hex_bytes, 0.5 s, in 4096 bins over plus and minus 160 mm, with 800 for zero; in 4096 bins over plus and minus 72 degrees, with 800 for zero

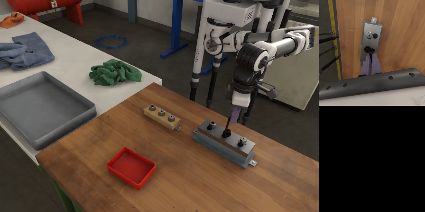R 260 514 580, 0 100 1, -30 1 -95, 5. Base. Camera 679, 1 63 78, 100 -2 0

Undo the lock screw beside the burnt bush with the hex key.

8007E27FF8027FC705FFE800800800
